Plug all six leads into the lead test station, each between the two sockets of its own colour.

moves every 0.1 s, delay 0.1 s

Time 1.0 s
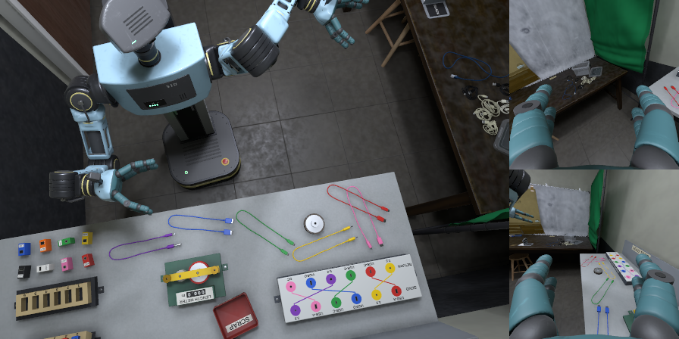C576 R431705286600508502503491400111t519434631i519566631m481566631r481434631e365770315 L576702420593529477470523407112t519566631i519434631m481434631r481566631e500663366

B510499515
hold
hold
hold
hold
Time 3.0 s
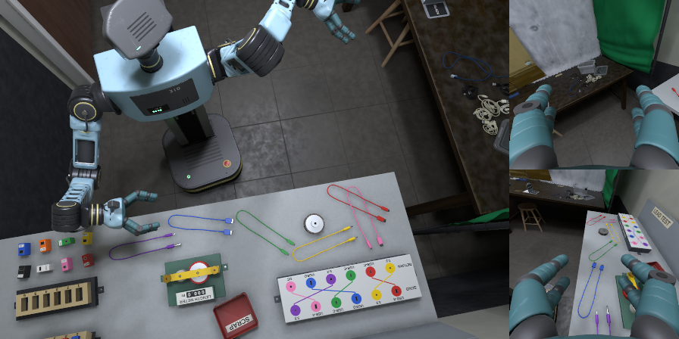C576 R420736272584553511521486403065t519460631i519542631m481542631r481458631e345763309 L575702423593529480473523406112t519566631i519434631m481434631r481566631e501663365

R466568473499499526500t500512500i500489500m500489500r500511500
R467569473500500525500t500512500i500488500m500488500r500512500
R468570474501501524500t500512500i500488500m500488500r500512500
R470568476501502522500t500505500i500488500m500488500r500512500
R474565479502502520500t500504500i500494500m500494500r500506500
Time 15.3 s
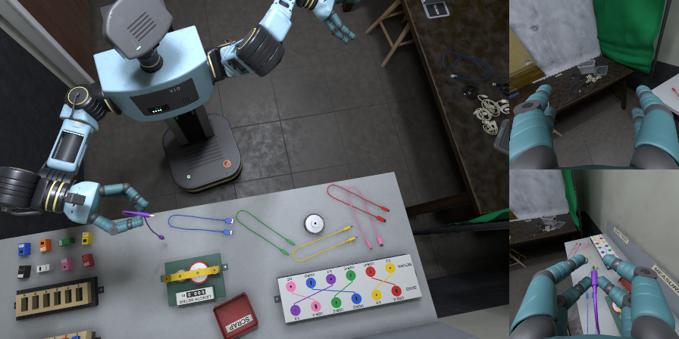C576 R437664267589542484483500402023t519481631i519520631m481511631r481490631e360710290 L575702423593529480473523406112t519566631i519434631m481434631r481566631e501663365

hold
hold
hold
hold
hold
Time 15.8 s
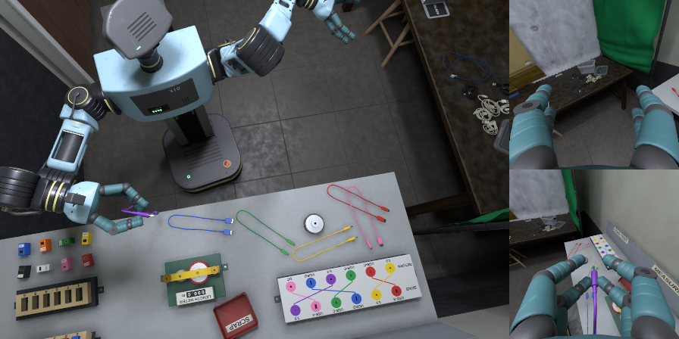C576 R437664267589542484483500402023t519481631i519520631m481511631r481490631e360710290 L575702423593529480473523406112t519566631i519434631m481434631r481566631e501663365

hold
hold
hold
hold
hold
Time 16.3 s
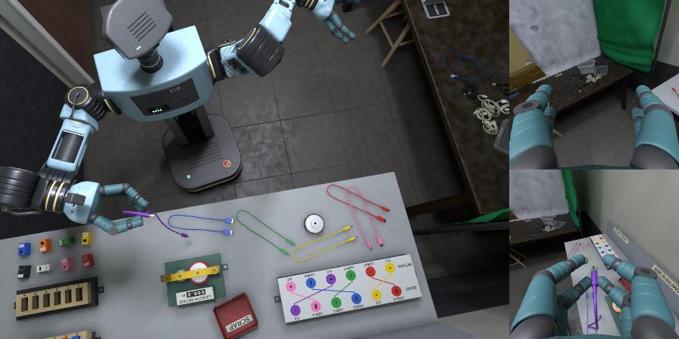C576 R437664267589542484483500402023t519481631i519520631m481511631r481490631e360710290 L575702423593529480473523406112t519566631i519434631m481434631r481566631e501663365

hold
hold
R499500502 L499497501
Re497501500 L499493501e500495499
Re495500499 L499488501e500489499
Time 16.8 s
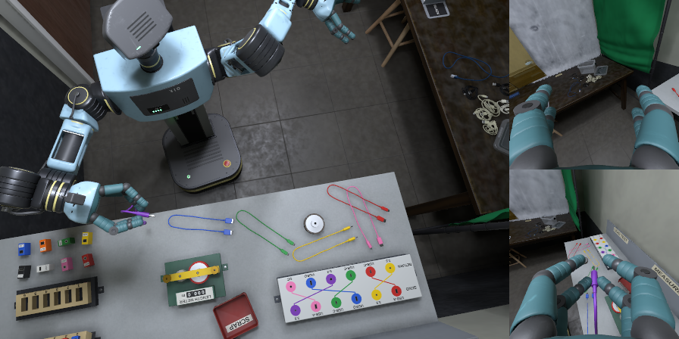C576 R437664267589542484483500402023t519481631i519520631m481511631r481490631e360710290 L575701423593529480473522406112t519566631i519434631m481434631r481566631e501663365

R499500501e493499499 L499483501e500483500
Re492498500 L499480501e500479500
Re491497500 L499477501e500477500
Re491496501 L499476501e500476499
Re492496501 L499476501e500476499
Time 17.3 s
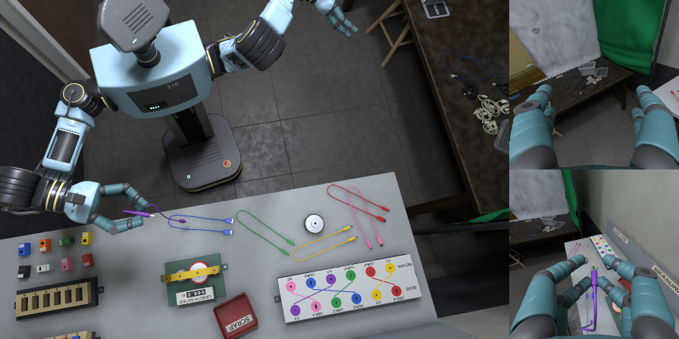C576 R437664267589542484482500402023t519481631i519520631m481511631r481490631e357709290 L575693422593529480473523406112t519566631i519434631m481434631r481566631e501655365

R498499501e493496501 L499479501e500479499
Re495497501 L499483502e500483499
L499488502e500489499
Le500494499
hold
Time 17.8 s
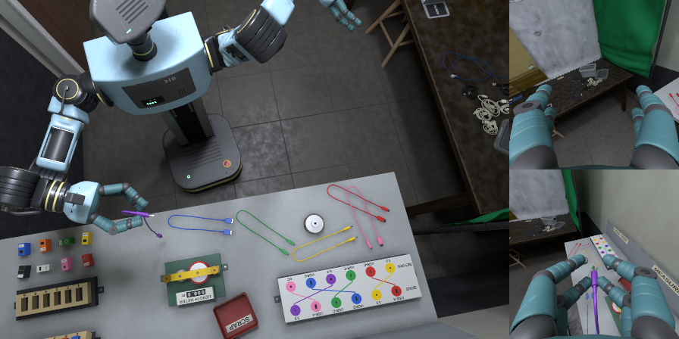C576 R437664267589542484482500402023t519481631i519520631m481511631r481490631e354708290 L575687423593529480473523406112t519566631i519434631m481434631r481566631e501648365

hold
L500499501
hold
hold
hold
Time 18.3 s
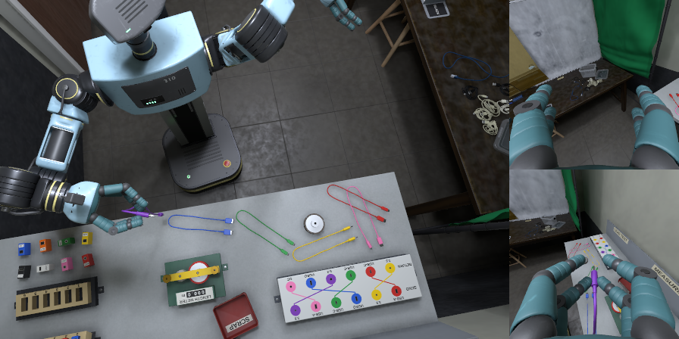C576 R437664267589542484483500402023t519481631i519520631m481511631r481490631e354708290 L575687423593529480473523406112t519566631i519434631m481434631r481566631e501648365

hold
hold
hold
hold
hold
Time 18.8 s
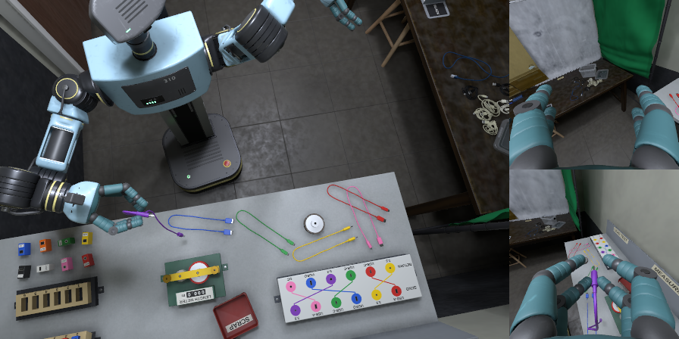C576 R437664267589542484483500402023t519481631i519520631m481511631r481490631e354708290 L575687423593529480473523406112t519566631i519434631m481434631r481566631e501648365

hold
L499499501501500500500
L498498502503500500500
L497497503505499500500
L496496505508499501500e504509489
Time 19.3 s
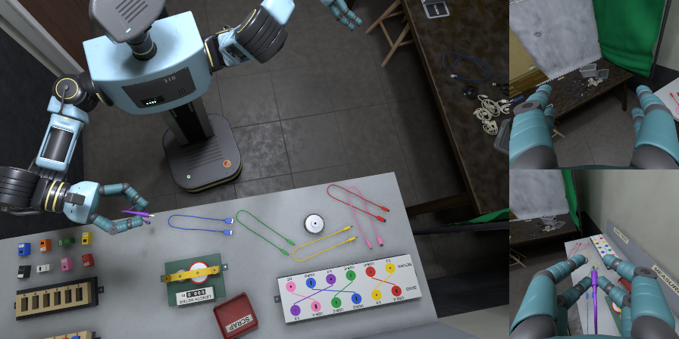C576 R437664267589542484483500402023t519481631i519520631m481511631r481490631e354708290 L575686423593530481473525407112t519566631i519434631m481434631r481566631e501648364

L495495505511499501500e507513485
L494493506514499502500e509516482
L493490506517498501500e509519479
L492488505520498502500e509522477
L490485504523498502500e510526475
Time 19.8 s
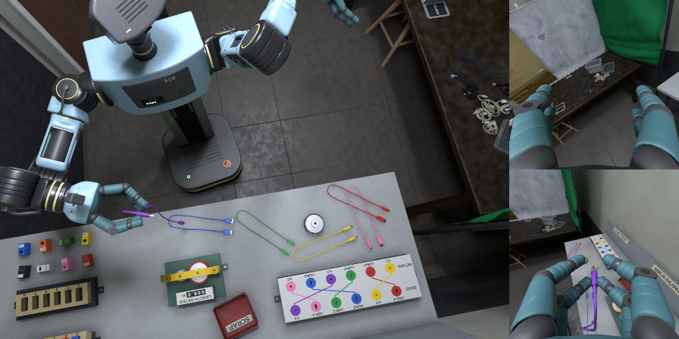C576 R437664267589543484483500402023t519481631i519520631m481511631r481490631e354708290 L573684425593535489474542413112t519566631i519434631m481434631r481566631e504654358

L489482503526498502500e511531473
L488480500529498502500e512536472
L488477497532498503500e512541472
L488474492535499503500e512546472
L487472487537499504500e512551474
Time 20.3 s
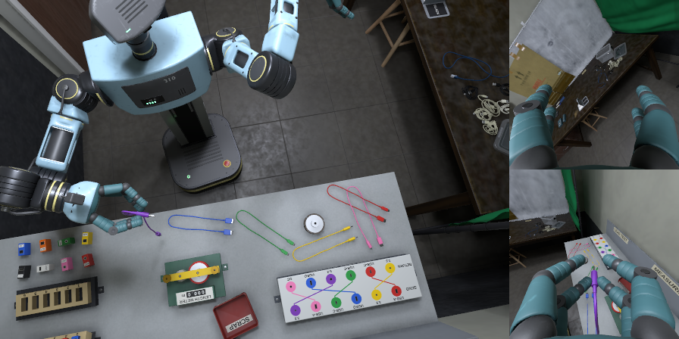C576 R437664267589542484482500402023t519481631i519520631m481511631r481490631e354708290 L568676425592539507474572436112t519566631i519434631m481434631r481566631e509668347

L486471481540499504500e512557477
L486470474542500505500e511562478
L486471466544500505500e509567482
L486473457547501506500e508572487
L486477448549501506500e505578492
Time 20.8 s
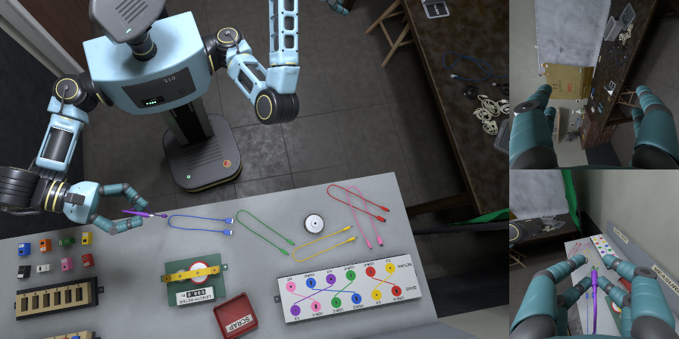C576 R436664267589543484482500402023t519481631i519520631m481511631r481490631e354708290 L563664414589535529469594485112t519566631i519434631m481434631r481566631e513692339

L486483439551502507500e503582498
L486491430553502507500e500584507
L485501423555503508500e497586515
L484513418556504509500e494587524
L483526415558504510500e491585533
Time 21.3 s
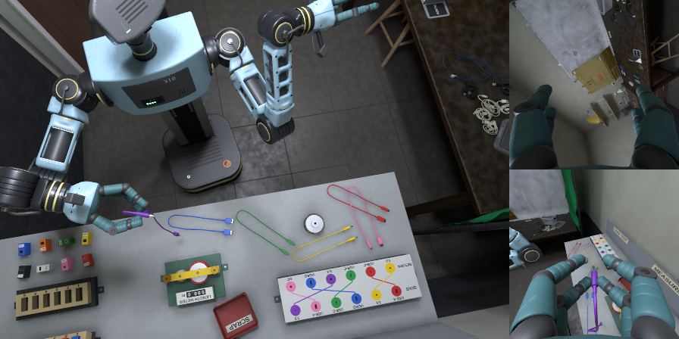C576 R436664266589543484482500402023t519481631i519520631m481511631r481490631e354708290 L557661387588515546460576551112t519566631i519434631m481434631r481566631e514725342

L481541414559505510500e487583543
L478556415560506511500e484579552
L473571420561506511500e481574562
L466583428564506510500e479566571
L455590435571507507500e480557582
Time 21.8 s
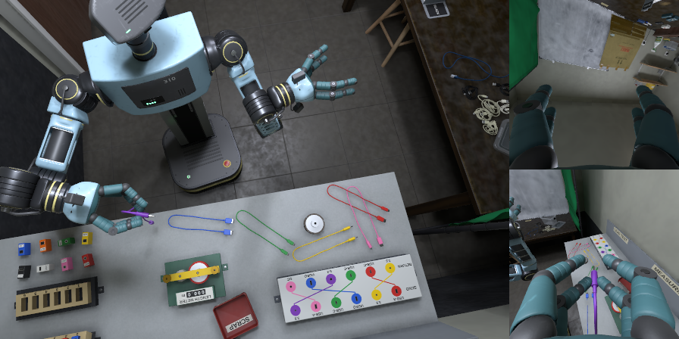C576 R436664266589543484483500402023t519481631i519520631m481511631r481490631e354708290 L548681353590489542459508591112t519566631i519434631m481434631r481566631e508756362

R500499502 L436586440583507497500e488543591
L414574445594507483500e502525593
L394558449599505464500e522504583
L382544454596499444500e545482562
L386534460584488424500e566460534
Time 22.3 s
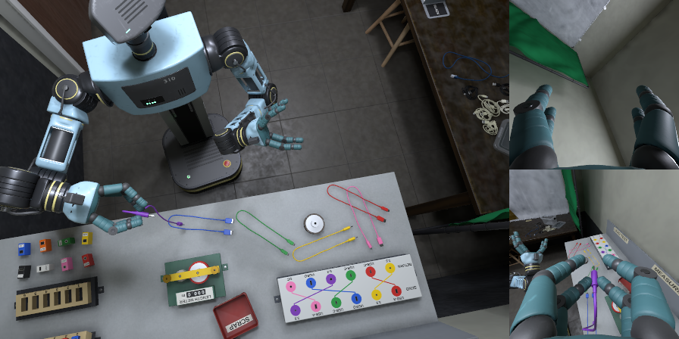C576 R436664267589542484483500402023t519481631i519520631m481511631r481490631e354708290 L514707330579440490450426544112t519566631i519434631m481434631r481566631e510766396

L406528465565474408500e580438510
L439527469543462399500e582421497
L476525475521454398500e574410496
L506520485499456404500e559409501
L519509504478476417500e541420504
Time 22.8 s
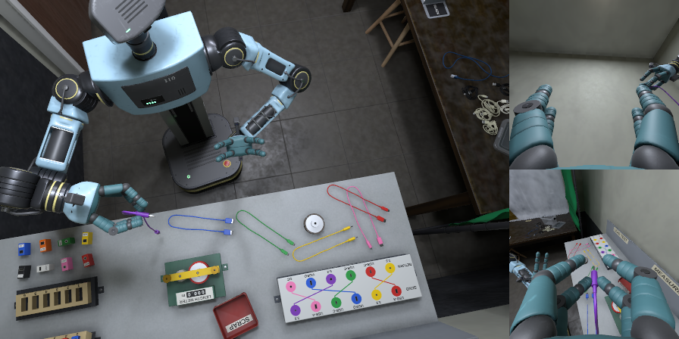C576 R437664266589542484482500402023t519481631i519520631m481511631r481490631e354708290 L488717317489411456406524475112t519566631i519434631m481434631r481566631e539738397

L515503525467509434500e525441500
L502506542472542446500e513463491
L490518550485563450500
L486532550498569447500
L488543546505563443500e499498475
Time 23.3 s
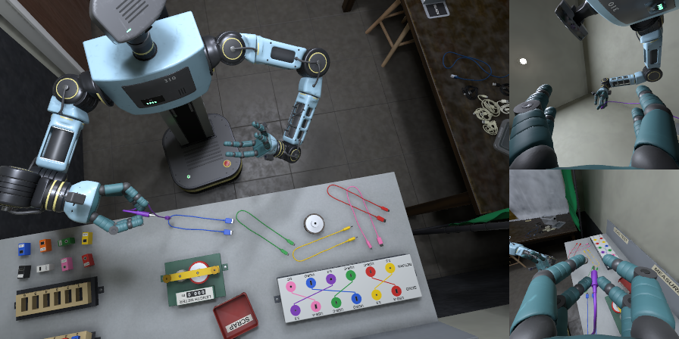C576 R437664267589542484482500402023t519481631i519520631m481511631r481490631e354708290 L487723332420441510440580491112t519566631i519434631m481434631r481566631e545722395

L491550540504552440500e498501477
L493553533498539441500e497505482
L494553525489529446500e496508486
L494551516479521452500e495512490
L495549507471515459500e495513494
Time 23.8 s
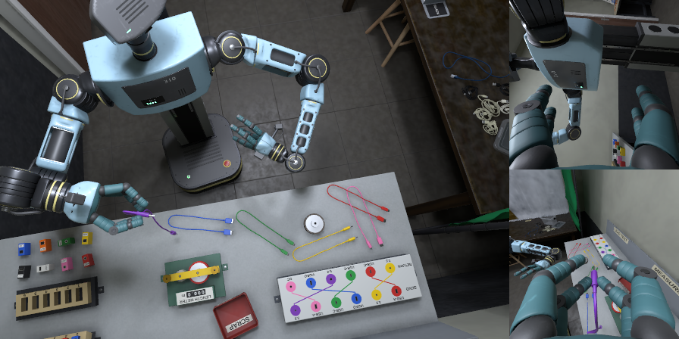C576 R437664267589543484483500402023t519481631i519520631m481511631r481490631e354708290 L484745346418509557512599502112t519566631i519434631m481434631r481566631e544724389

L497545498466511465500e495514498
L501540490463508469500e495514501
L505533482462506472500e495514502
L509527476462504474500e495514504
L511520472463503476500e496512504
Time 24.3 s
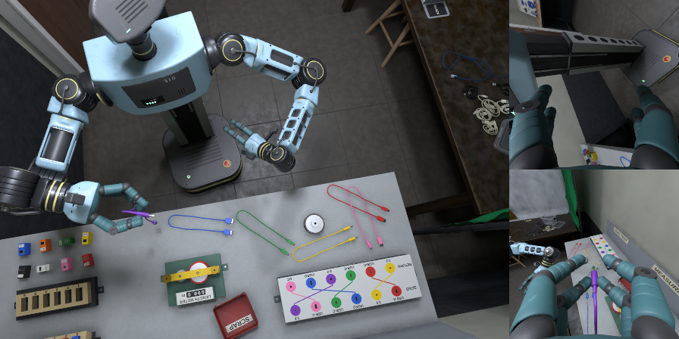C576 R437664267589542484483500402023t519481631i519520631m481511631r481490631e354708290 L485762342441566547548575455112t519566631i519434631m481434631r481566631e543729389

L514513469465501478500e496512505
L516507468468499480500e496511505
L517502469470498481500e496511505
L517498471473498483500e496510505
L517494474476498484500e497508505
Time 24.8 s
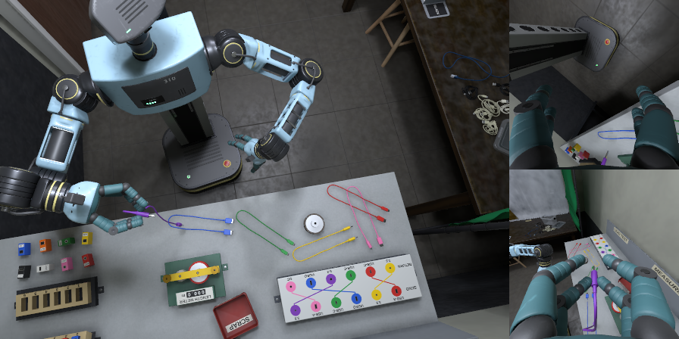C576 R437664267589543484483500402023t519481631i519520631m481511631r481490631e354708290 L492766329463592511564534431112t519566631i519434631m481434631r481566631e541733391

L517492477479497486500e497507504
L515491481482497488500e497506504
L513491484485497490500e498506504
L510492488488498493500e498504503
L508494491491498494500e499503502
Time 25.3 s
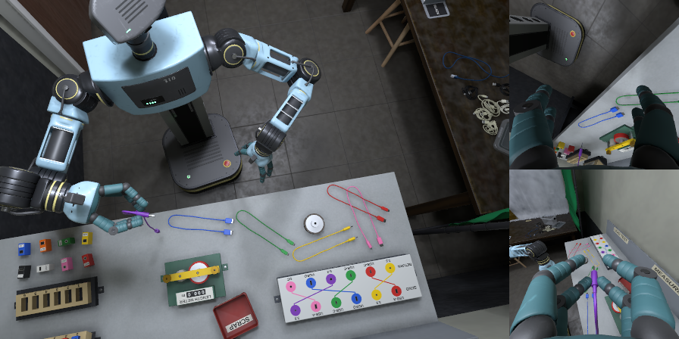C576 R437664267589542484483500402023t519481631i519520631m481511631r481490631e354708290 L498763320478597487570506428112t519566631i519434631m481434631r481566631e540736393

L505496495e499502501
Le499502500
hold
L500499501499500500500
hold
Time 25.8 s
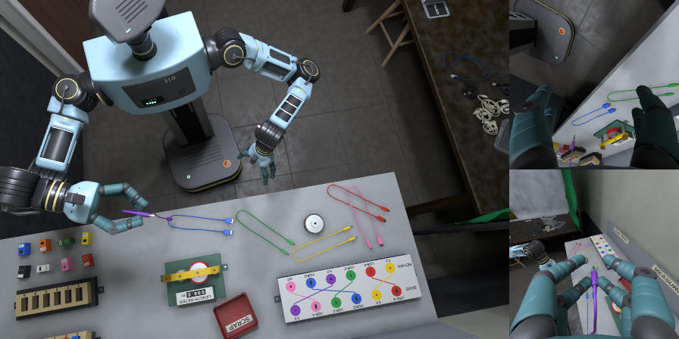C576 R437664267589542484483500402023t519481631i519520631m481511631r481490631e354708290 L500762318481597482570500429112t519566631i519434631m481434631r481566631e540736393

hold
hold
hold
hold
hold
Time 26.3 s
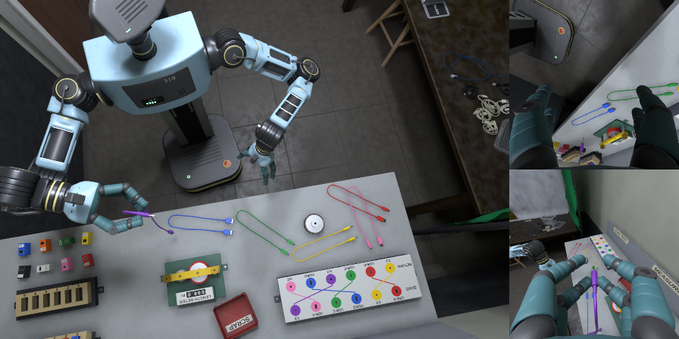C576 R437664267589542484483500402023t519481631i519520631m481511631r481490631e354708290 L500762319481597482570500429112t519566631i519434631m481434631r481566631e540736394

L498499502
hold
hold
hold
hold
